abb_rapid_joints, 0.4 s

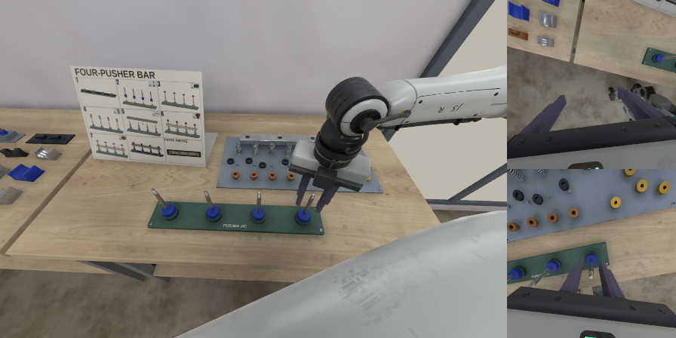R joints 103 64 -102 138 -87 85 -64, 304 -231 87, 0 0 -100, -67 -74 0, 38. L joints -12 118 22 97 118 -94 17, 392 443 257, 0 0 -100, 0 -100 0, 128. Torso joints 383. Base. Head -20 50. Camera 142 -26 480, 60 -22 -77, -34 -94 0
T_ROB_R: MoveAbsJ [102.8,64.3,-102.4,138.3,-86.9,85.4,-64.4], vmax, fine, tool0;
T_ROB_R: g_MoveTo 38.0;
T_ROB_L: MoveAbsJ [-12.4,117.9,22.4,97.2,118.1,-94.2,16.7], vmax, fine, tool0;
T_ROB_L: g_MoveTo 128.0;
Set_torso [383.5];
Set_base [0.0,0.0,0.0];
Set_head [-20.0,49.9];

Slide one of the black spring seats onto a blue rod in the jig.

T_ROB_R: MoveAbsJ [103.7,59.0,-102.9,125.6,-84.9,84.9,-78.2], vmax, fine, tool0;
T_ROB_L: MoveAbsJ [-12.5,117.9,22.4,97.0,118.1,-94.1,16.6], vmax, fine, tool0;
Set_head [-19.9,49.9];
